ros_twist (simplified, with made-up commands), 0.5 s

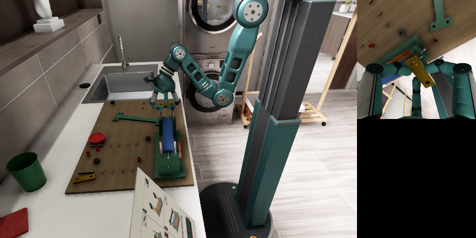R 393 -9 177, -1 0 -100, -90 -43 1, 26, tips 0 -20 133, 24 14 136, -15 9 136. Base. Camera 409 816 672, -7 -83 -56, -100 10 -2

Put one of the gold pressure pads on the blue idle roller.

twist: {linear: {x: 0.001, y: 0.000, z: -0.041}, angular: {x: 0.00, y: 0.00, z: 0.00}}
gripper: {position: 0.011}
thumb: {thumb_x: 0.000, thumb_y: 0.000, thumb_z: 0.000}
index: {index_x: 0.000, index_y: 0.000, index_z: 0.000}
middle: {middle_x: 0.000, middle_y: 0.000, middle_z: 0.000}
cmd_vel: {linear: {x: 0.000, y: 0.000}, angular: {z: 0.000}}
